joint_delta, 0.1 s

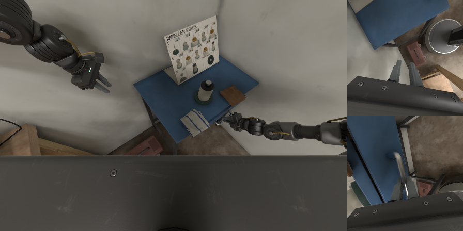R joints 52 61 -114 97 13 -10 -23, 471 -350 720, 57 42 -71, -57 -42 -71, 12. L joints 118 54 -111 127 -67 9 -110, 459 287 1052, 14 -21 -97, -99 6 -16, 22. Torso joints 763. Base. Head 0 62. Camera 116 0 1440, 47 0 -88, 0 -100 0

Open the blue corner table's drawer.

R496511498508506504494488 L500501500502500499501500 B500500500
